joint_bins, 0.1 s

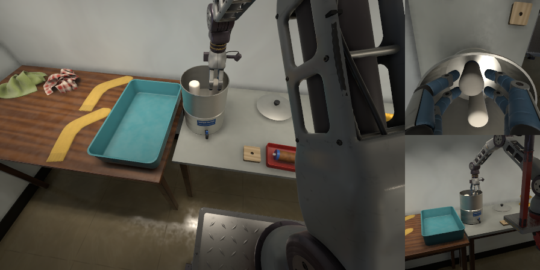R joints -20 47 82 0 51 -165, 840 226 256, 0 0 -100, -100 -9 0, 45, tips 18 -31 146, 18 30 147, -18 30 146, -18 -30 147. Torso joints 509. Base. Camera 228 200 729, 57 8 -82, 13 -99 0

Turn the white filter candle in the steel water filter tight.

128 128 128 128 128 128 76 128 130 128 128 126 128 128 125 129 128 130 128 128 128 128 128
